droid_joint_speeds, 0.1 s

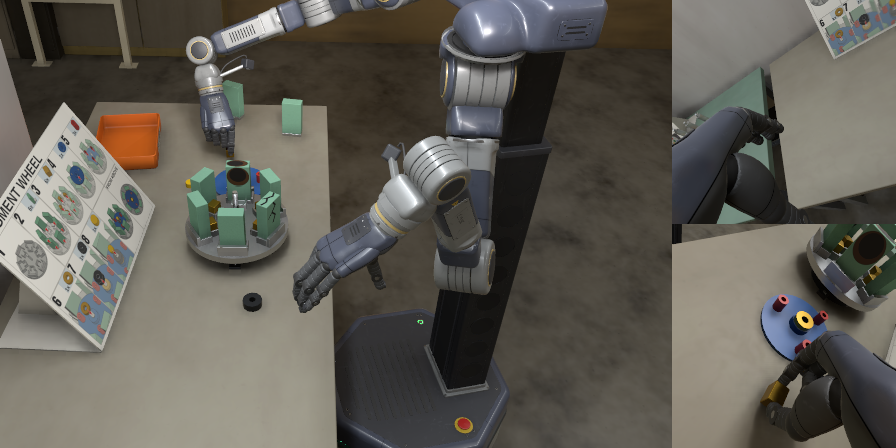R joints 60 61 -95 53 102 -80 -105, 442 -346 28, -7 -7 -99, -9 99 -6, 10, tips 15 29 124, 15 63 125, 7 45 63, -10 42 56, -22 42 51. L joints 75 32 -21 120 46 -116 -22, 341 419 274, 0 0 -100, -100 0 0, 96, tips 15 12 123, 21 -106 124, 4 -106 125, -13 -107 122, -28 -104 102. Torso joints 661. Base. Camera 527 1099 987, -19 -74 -64, -98 22 4

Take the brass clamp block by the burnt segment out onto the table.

[-0.01, -0.01, 0.00, -0.01, 0.00, 0.01, 0.00, 1.00, 0.000, 0.000, 0.000, 0.000, 0.000, 0.000, 0.000, 0.000, 0.000, 0.000, 0.000, 0.000, 0.000, 0.000, 0.000, 0.00, 0.00, 0.00, 0.00, 0.00, 0.00, 0.00, 0.00, 0.000, 0.000, 0.000, 0.000, 0.000, 0.000, 0.000, 0.000, 0.000, 0.000, 0.000, 0.000, 0.000, 0.000, 0.000, 0.000, 0.000, 0.000, 0.00]
